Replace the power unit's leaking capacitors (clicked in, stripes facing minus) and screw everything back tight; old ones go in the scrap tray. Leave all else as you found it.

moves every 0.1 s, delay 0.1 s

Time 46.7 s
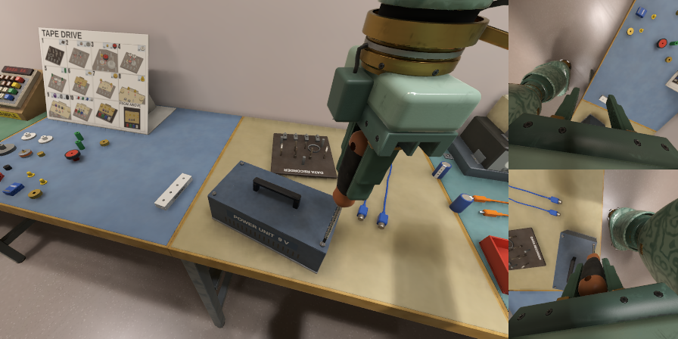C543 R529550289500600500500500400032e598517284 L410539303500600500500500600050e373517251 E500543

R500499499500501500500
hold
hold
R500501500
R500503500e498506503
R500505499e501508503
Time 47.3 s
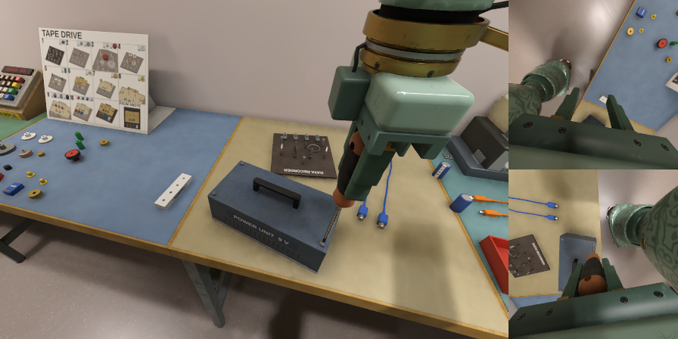C543 R529551289500600500489500401032e598517284 L410539303501600500500500600050e373517251 E500543

R500507499500498500500
R500504499500489500500
R500502500500477500500
R500502501500462500500
R500502501500450500500
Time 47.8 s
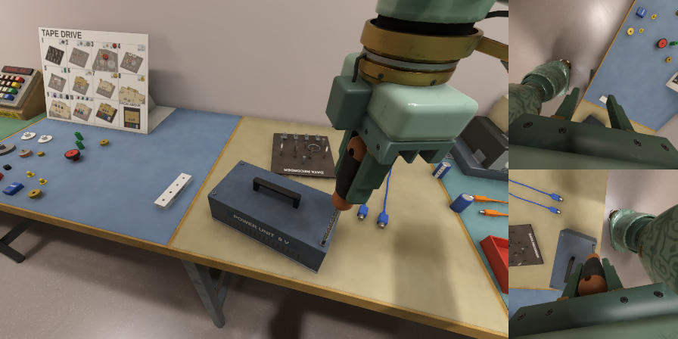C543 R529552289500600500511500401032e598518285 L410539303500600500500500600050e373516251 E500543

R500502500501445500500
R500502500501444500500
R499502500500443500500
R499502500500443500500
R499502500501443500500
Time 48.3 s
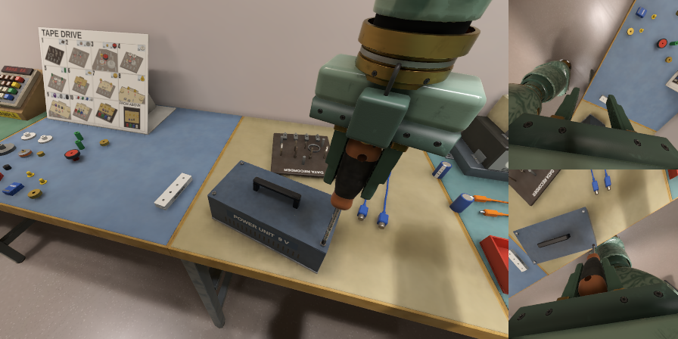C543 R528552289500600500589500455032e599514283 L410539303500600500500500600050e373516251 E500543

R500502500501444501500
R500502500500444501500
R499502500500443500500
R499502499501443500500
R499502499501443500500
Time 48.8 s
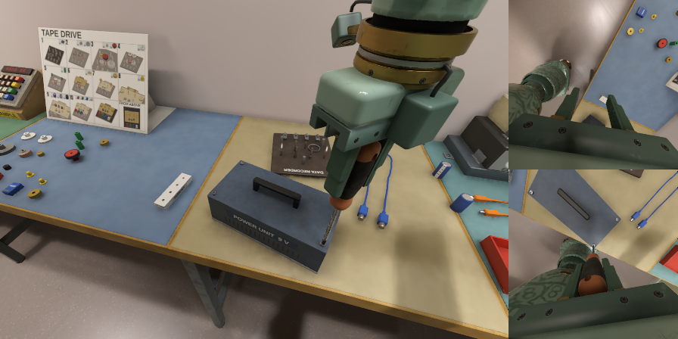C543 R528552289500600499591500542032e599511281 L410539303500600500500500600050e373516251 E500543

R500502499500443501500
R500502500500443501500
R500502500500444501500
R500502499501444501500
R500502499501443501500
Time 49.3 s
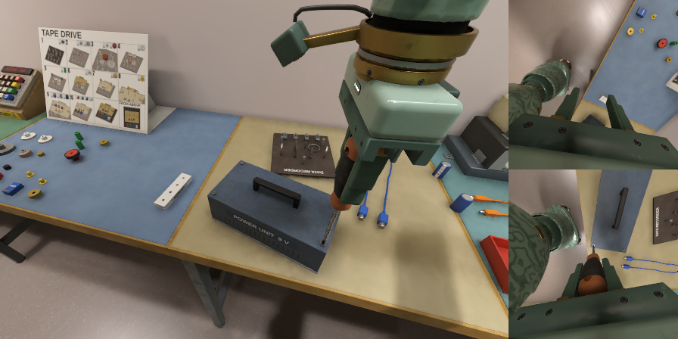C543 R528552288500600500503500600032e599509279 L410539303500600500500500600050e373516251 E500543

R500502500500443501500
R500502500500443501500
R500502500500443501500
R501502499500443501500
R501502500500445501500
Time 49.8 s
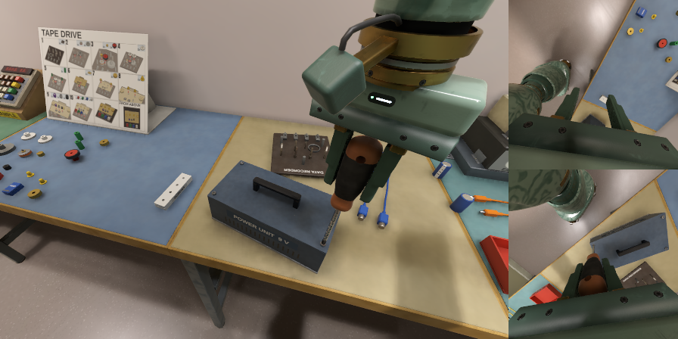C543 R529552288500600500416500555032e599507278 L410539303500600500500500600050e373516251 E500543

R500502500500455501500
R500502500500467500500
R500497500500481500500
R500493499500494501500
R500493499500510501500
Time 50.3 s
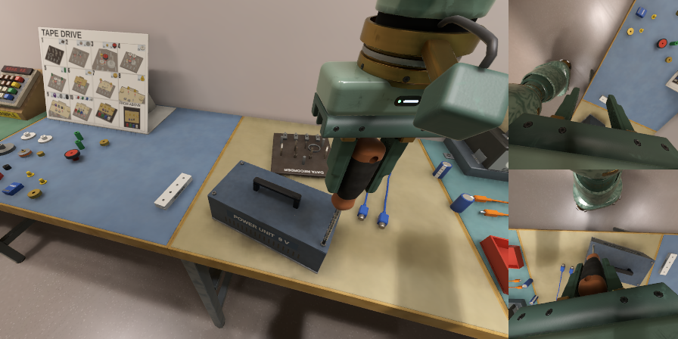C543 R529551288500600500400500498032e600506277 L410539303501600500500500600050e373516251 E500543

R500496499500524500500
R499499500500538500500
R499500500500549500500
R499500499500554500500
R500499499500555500500
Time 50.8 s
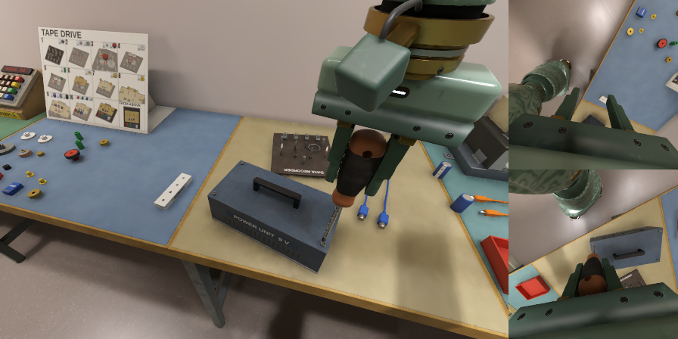C543 R528550288500600500417500555032e599506277 L410539303500600500500500600050e373516251 E500543

R500499500500556500500
R499500500500556500500
R499500500499556500500
R500499500499556500500
R500499500500556500500
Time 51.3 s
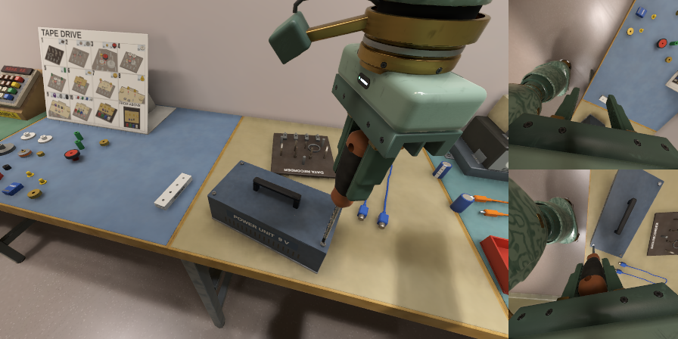C543 R528550288500600500502500600032e599508279 L410539303500600500500500600050e373516251 E500543

R500500500500556500500
R500500500500556500500
R501499500500556500500
R501499500500556499500
R501500500500556500500
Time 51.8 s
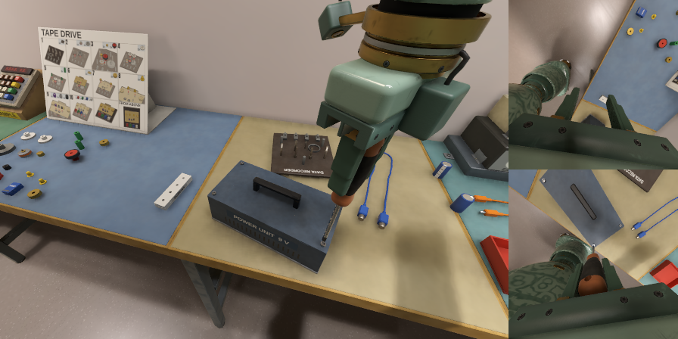C543 R528550289499600500586500551032e599510280 L410539303500600500500500600050e373516251 E500543

R500500500499555500500
R501499500499555500500
R501499499500556500500
R501499499500556499500
R501499499500556500500
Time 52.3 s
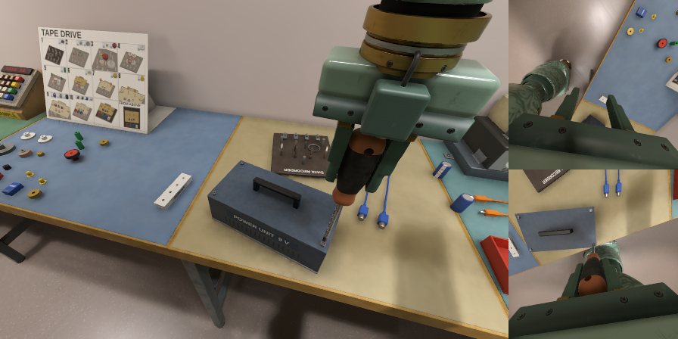C543 R529550289499600500589501455032e599512281 L410539303501600500500500600050e373516251 E500543

R501500499499556500500
R501500499500556500500
R500500499500554499500
R500499499500545500500
R500499499499533500500
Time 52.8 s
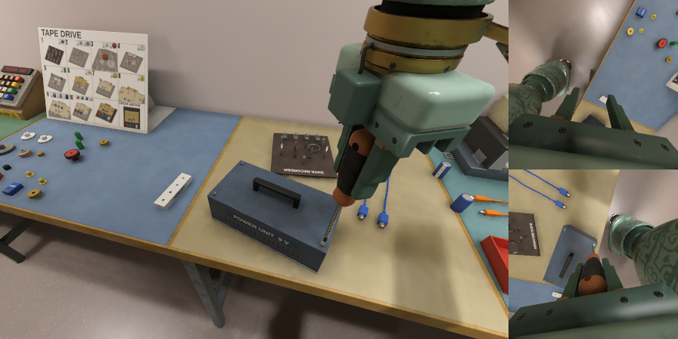C543 R529550289500600500520500402032e598515283 L410539303500600500500500600050e373516251 E500543

R501499499500518500500
hold
hold
hold
R499501500
R499503499
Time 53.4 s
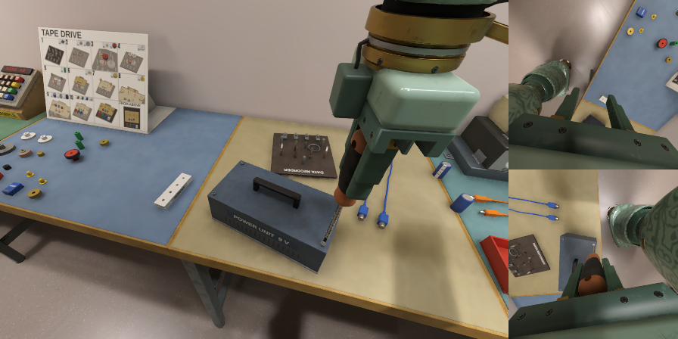C543 R529550289500600500489500401032e598516284 L410539303501600500500500600050e373516251 E500543

R499505499
R500506499500499500500
R500505500500489500500
R500503500500477501500
R500502500500462500500
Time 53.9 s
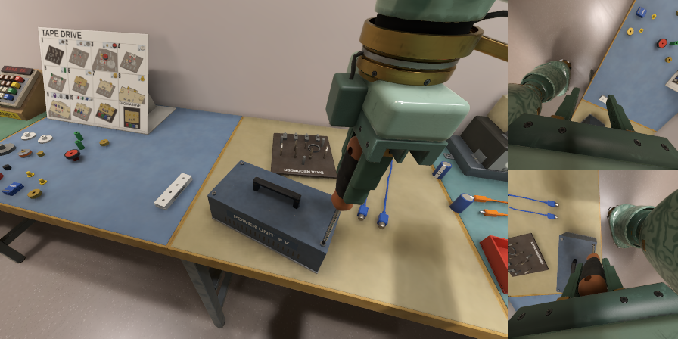C543 R529552289500600500495500400032e598517284 L410539303500600500500500600050e373516251 E500543

R500502500500450500500
R500502500500445500500
R500502500500444500500
R500502500500443500500
R500502500500443500500
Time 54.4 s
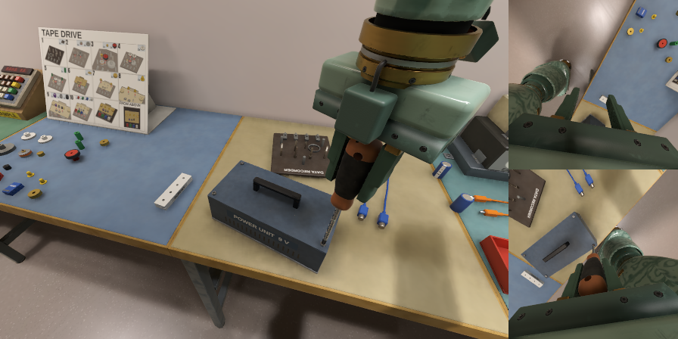C543 R529552289500600500571500430032e599514282 L410539303501600500500500600050e373516251 E500543

R500502500500443500500
R500502499500443500500
R500502499501443500500
R500502499501444500500
R500502500500444500500
